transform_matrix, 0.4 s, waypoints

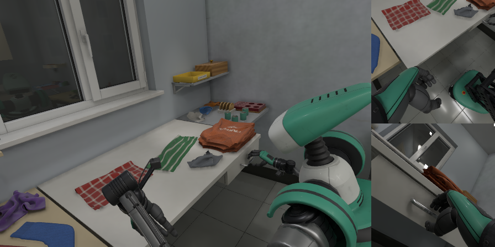R 543 -461 696, 85 0 -53, 53 2 85, 36, tips 15 21 124, 21 72 125, 4 73 126, -12 73 122, -28 75 109. L 419 400 949, -58 -28 -77, -81 30 50, 40, tips 15 -20 124, 21 -75 126, 4 -74 125, -13 -75 122, -28 -77 109. Base. Camera 47 728 1442, 60 -72 -35, -78 -61 -9
right matrix: -0.009 0.531 0.847 0.543 1.000 0.015 0.001 -0.461 -0.012 0.847 -0.531 0.696; gripper: 0.036; thumb: 0.015 0.021 0.124; index: 0.021 0.072 0.125; middle: 0.004 0.073 0.126; ring: -0.012 0.073 0.122; little: -0.028 0.075 0.109
left matrix: -0.085 -0.813 -0.576 0.419 -0.913 0.295 -0.282 0.400 0.399 0.502 -0.767 0.949; gripper: 0.040; thumb: 0.015 -0.020 0.124; index: 0.021 -0.075 0.126; middle: 0.004 -0.074 0.125; ring: -0.013 -0.075 0.122; little: -0.028 -0.077 0.109
base: 0.000 0.000 0.000

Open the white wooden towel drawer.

right matrix: -0.008 0.532 0.847 0.551 1.000 0.015 0.000 -0.461 -0.013 0.847 -0.532 0.691; gripper: 0.037; middle: 0.004 0.073 0.125; little: -0.028 0.076 0.109
left thumb: 0.015 -0.019 0.124; little: -0.027 -0.076 0.109
